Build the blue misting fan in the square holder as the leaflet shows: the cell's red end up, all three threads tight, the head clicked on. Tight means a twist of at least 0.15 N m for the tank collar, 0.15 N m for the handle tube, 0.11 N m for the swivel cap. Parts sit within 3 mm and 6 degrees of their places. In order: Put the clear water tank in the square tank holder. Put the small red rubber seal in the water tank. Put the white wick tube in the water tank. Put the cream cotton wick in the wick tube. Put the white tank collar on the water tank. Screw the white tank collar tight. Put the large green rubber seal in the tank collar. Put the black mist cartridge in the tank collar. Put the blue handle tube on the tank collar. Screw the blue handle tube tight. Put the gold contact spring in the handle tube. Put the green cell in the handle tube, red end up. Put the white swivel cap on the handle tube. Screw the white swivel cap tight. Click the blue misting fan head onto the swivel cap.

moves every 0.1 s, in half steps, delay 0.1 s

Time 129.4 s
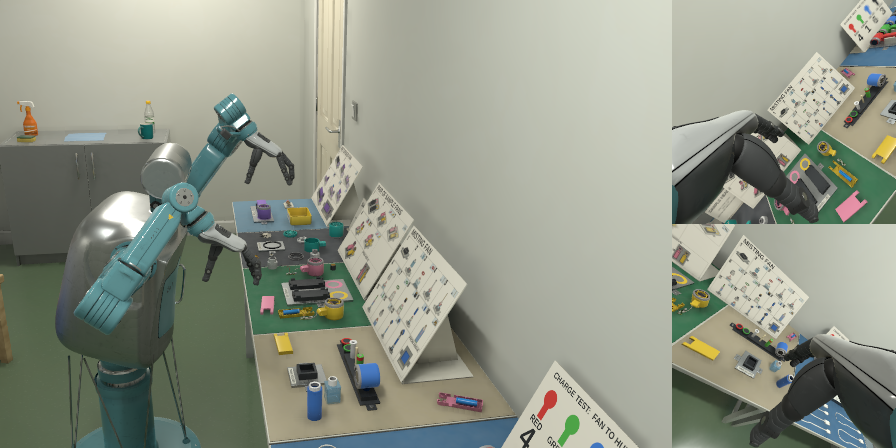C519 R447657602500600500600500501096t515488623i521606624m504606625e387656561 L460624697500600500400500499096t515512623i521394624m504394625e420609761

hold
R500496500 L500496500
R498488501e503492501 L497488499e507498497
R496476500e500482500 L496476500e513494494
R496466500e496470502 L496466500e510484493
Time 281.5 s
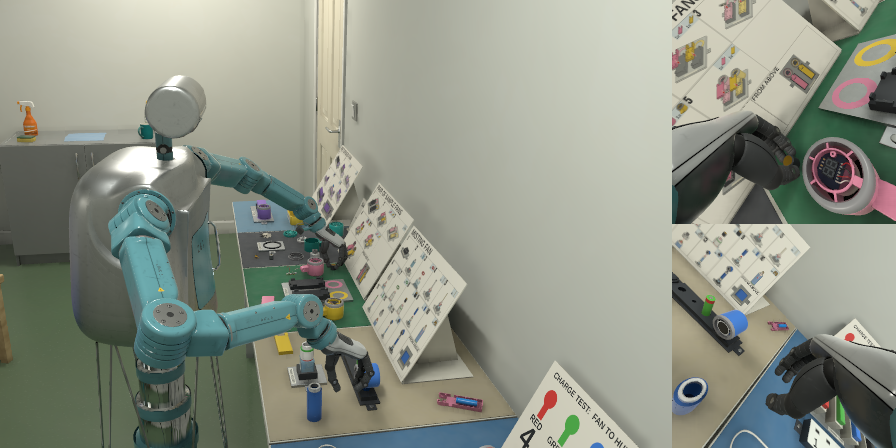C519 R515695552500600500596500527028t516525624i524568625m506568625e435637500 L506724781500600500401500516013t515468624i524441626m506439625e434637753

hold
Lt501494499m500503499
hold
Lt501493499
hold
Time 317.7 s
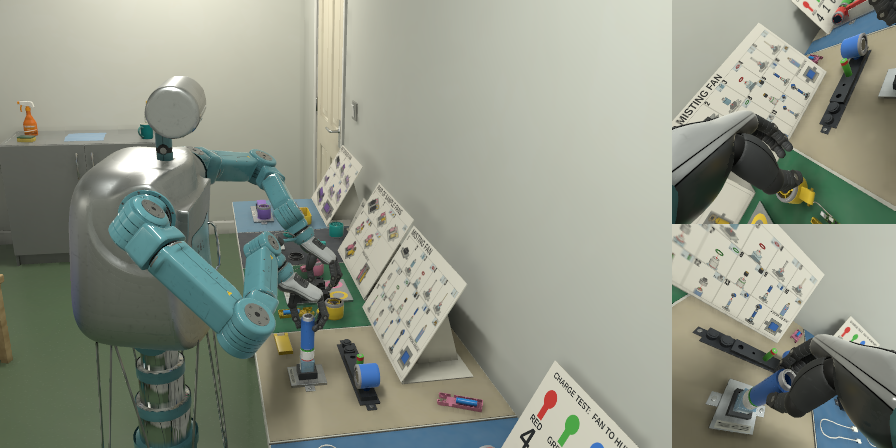C519 R491691610500600500599500486026t515526624i524568626m506567625e464657541 L499695677500600500403500525030t515476625i523431625m507431625e446629749

Rt501504499i500498499m500498499
R500500500500496500500t500500499i501500500m500501500
R501500502500492500500t500499500i500501500
R500500500500484500500t500499500i500502500m500502500
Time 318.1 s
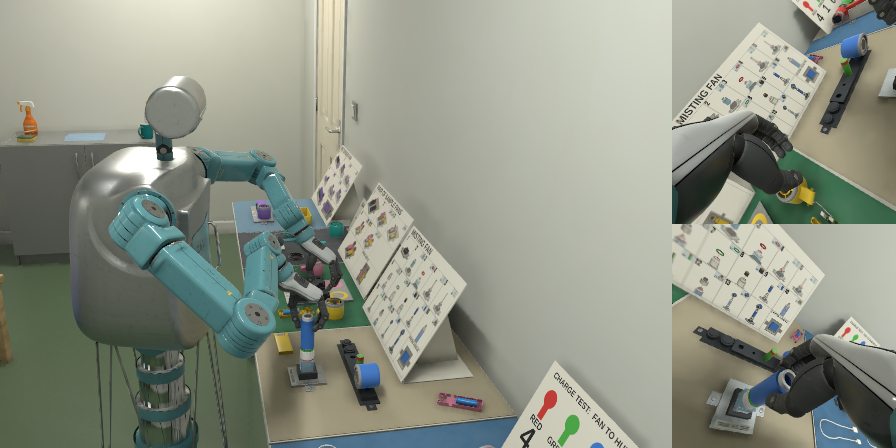C519 R491691610500600500599500488029t515525624i524569626m506568625e464657541 L499695677500600500403500525030t515476625i523431625m507431625e446629749

R500500500500468500500t500499500i500503500m500503500e499478465
R502500499500448500500t500494500i500506500m500507500
R502500499500424500500
R499500498499406503500t500496500i500503500m500502500
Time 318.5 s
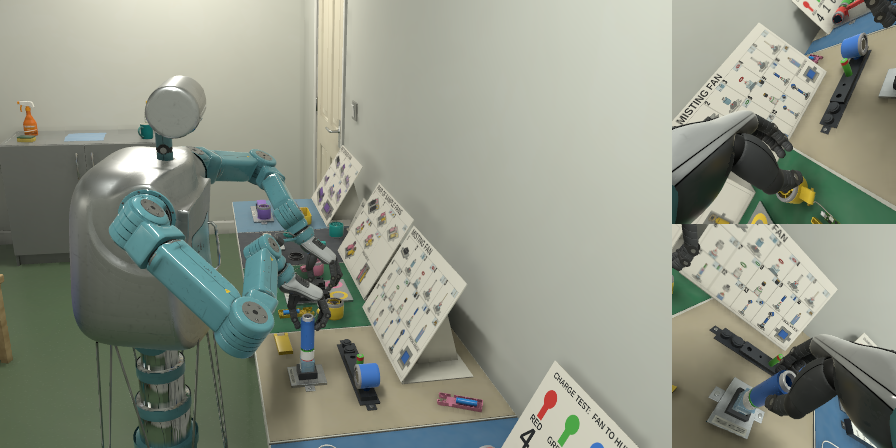C519 R491691610500600500599500517037t515521625i524573626m506573625e463651531 L499695677500600500403500525030t515476625i523431625m507431625e446629749

R497500499501398502500t500499500
R500500500503396501500i500499500m500499500e491436442
R500500500501398502500
R500498500501400502500
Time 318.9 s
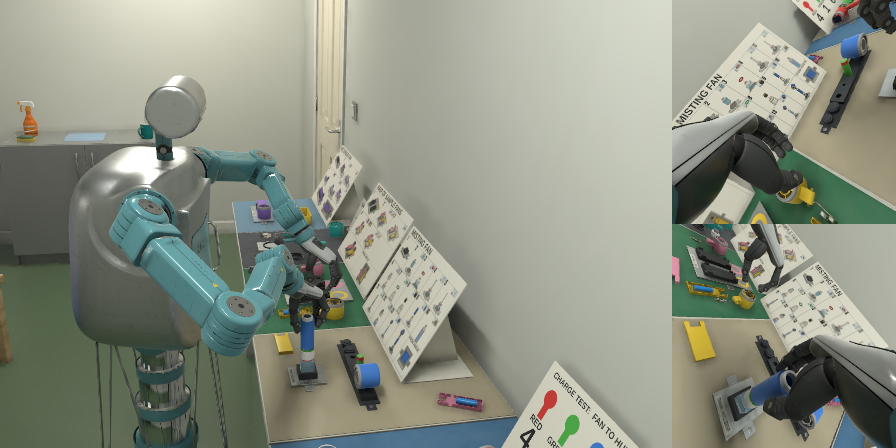C519 R491691610500600499562501578041t515519625i524575626m506574625e461639519 L499695677500600500403500525030t515476625i523431625m507431625e446629749

R503498501503404501500e521452503
R503498501503408501500
R503498501503408501500
R500498500501402502500
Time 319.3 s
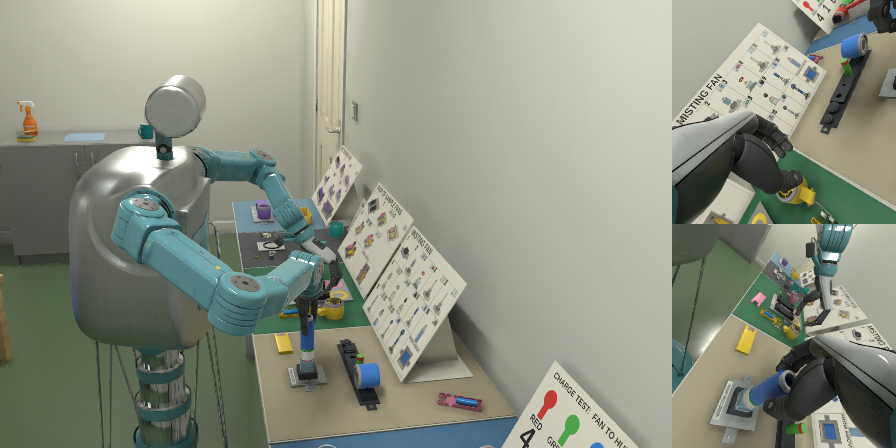C519 R491691610500600499499501600040t515519625i524574626m506574625e466632523 L499695677500600500403500525030t515476625i523431625m507431625e446629749

R500498500501398502500
R499500503500396500500
R499500503500396500500
R498498501498396501500e540492591
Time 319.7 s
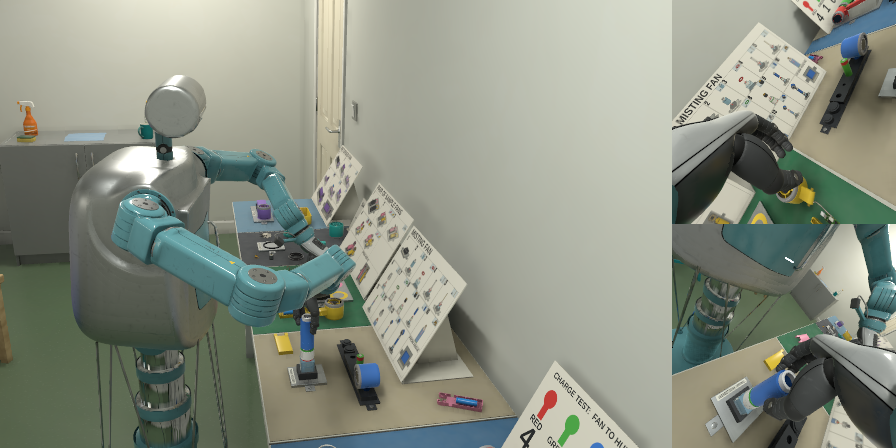C519 R491691610500600501432500573040t515519625i524574626m506574625e474634538 L499695677500600500403500525030t515476625i523431625m507431625e446629749

R500498500498396501500e537478593
R502500499497396499500
R500500500497426499500
R499500498497466499500
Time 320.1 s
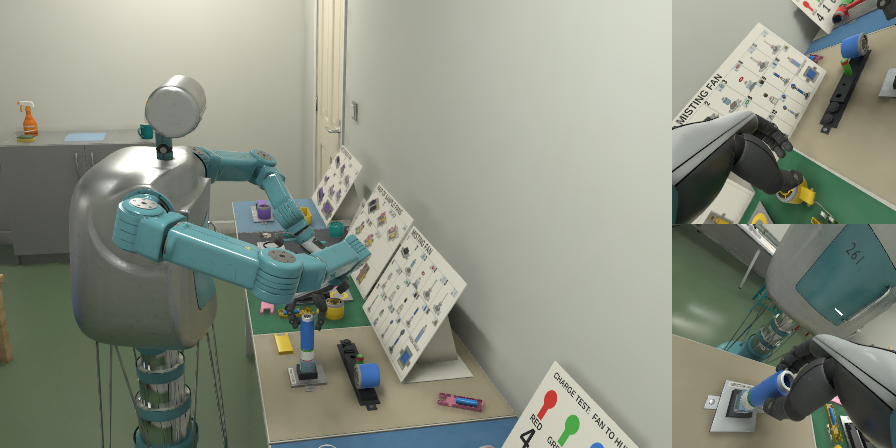C519 R491690610499600501401499517040t515519625i524574626m506574625e479631551 L499695677500600500403500525030t515476625i523431625m507431625e446629749

hold
hold
hold
Rt500504500i500495500m500496500
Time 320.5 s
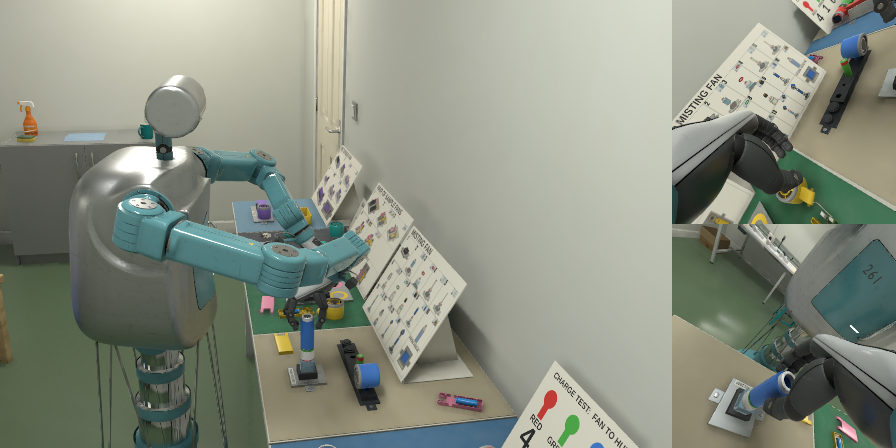C519 R491690610500600500400500502040t515519625i524574626m506574625e480631555 L499695677500600500403500525030t515476625i523431625m507431625e446629749

R500502500500502500500t500506500i500494500m500491500
R500502500500506500500i500493500m500495500
R500500500500514500500t500505500i500494500m500495500
R500500500500532500500t500501500i500498500m501500500e496496473
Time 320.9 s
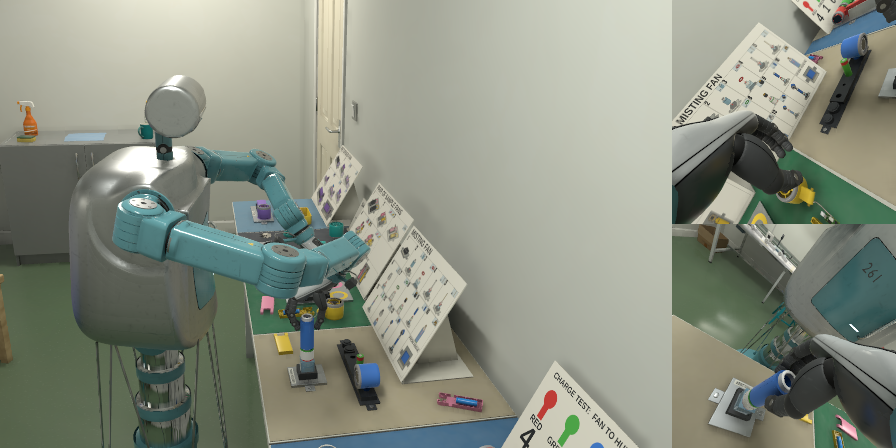C519 R491691610500600500400500505030t515523625i524568626m506568625e480631554 L499695677500600500403500525030t515476625i523431625m507431625e446629749

R500500500500552500500t501517495i498491497m500492497
R500500500500574500500t504533488i497484495m500485494
R500502500502592499500t506541481i497479492m499480491
R502500499502602499500e467502410
